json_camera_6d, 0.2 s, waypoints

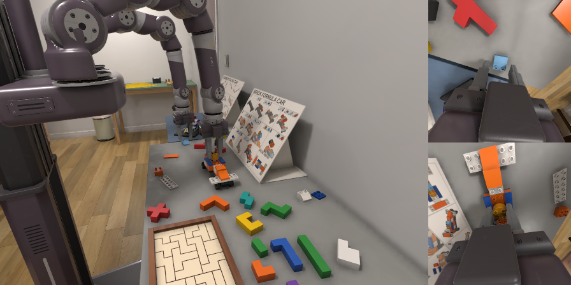R 1 40 872, 3 93 36, -95 14 -29, 30. L -145 -31 1195, 3 93 37, -91 18 -37, 45. Base. Camera 447, -3 -93 -37
{"right": {"position": [0.001, 0.040, 0.872], "rotation": [0.319, 0.336, -0.886, -0.947, 0.139, -0.288], "gripper": 0.030}, "left": {"position": [-0.145, -0.031, 1.195], "rotation": [0.413, 0.325, -0.851, -0.910, 0.177, -0.375], "gripper": 0.045}, "base": [0.000, 0.000, 0.000]}

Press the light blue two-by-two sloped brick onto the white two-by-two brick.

{"right": {"position": [0.001, 0.042, 0.873], "rotation": [0.319, 0.334, -0.887, -0.947, 0.141, -0.288], "gripper": 0.000}, "left": {"position": [-0.145, -0.031, 1.196], "rotation": [0.413, 0.324, -0.851, -0.910, 0.177, -0.375], "gripper": 0.045}, "base": [0.000, 0.000, 0.000]}
